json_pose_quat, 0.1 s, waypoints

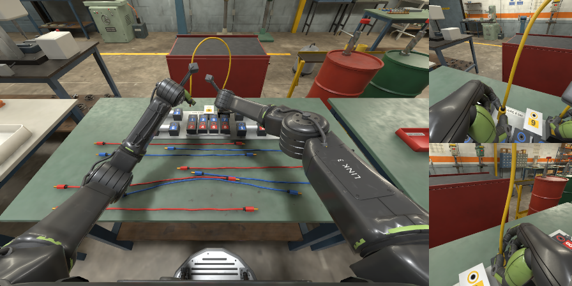R 761 -29 65, 47 37 -80, 70 -71 9, 0, tips 21 37 103, 21 57 106, 6 44 66, -10 40 59, -21 39 54. L 679 104 137, 42 -41 -81, -76 -64 -7, 4, tips 20 -32 108, 18 -56 109, 6 -45 63, -10 -43 55, -22 -42 50. Base. Head 0 49. Camera 96 1 528, 66 0 -75, 0 -100 0
{"right": {"position": [0.761, -0.029, 0.065], "rotation": [0.083, -0.871, -0.375, -0.308], "gripper": 0.000, "thumb": [0.021, 0.037, 0.103], "index": [0.021, 0.057, 0.106], "middle": [0.006, 0.044, 0.066], "ring": [-0.010, 0.040, 0.059], "little": [-0.021, 0.039, 0.054]}, "left": {"position": [0.679, 0.104, 0.137], "rotation": [0.101, 0.857, -0.410, 0.295], "gripper": 0.004, "thumb": [0.020, -0.032, 0.108], "index": [0.018, -0.056, 0.109], "middle": [0.006, -0.045, 0.063], "ring": [-0.010, -0.043, 0.055], "little": [-0.022, -0.042, 0.050]}, "base": [0.000, 0.000, 0.000], "head": [0.001, 0.850]}

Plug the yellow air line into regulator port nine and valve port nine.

{"right": {"position": [0.759, -0.029, 0.046], "rotation": [0.083, -0.874, -0.374, -0.301], "thumb": [0.019, 0.046, 0.101], "index": [0.021, 0.047, 0.102], "middle": [0.006, 0.044, 0.064], "ring": [-0.010, 0.040, 0.058], "little": [-0.021, 0.040, 0.052]}, "left": {"position": [0.680, 0.104, 0.136], "rotation": [0.102, 0.857, -0.415, 0.288], "gripper": 0.000, "thumb": [0.020, -0.038, 0.103], "index": [0.021, -0.044, 0.102], "little": [-0.021, -0.041, 0.050]}, "base": [0.000, 0.001, 0.000]}
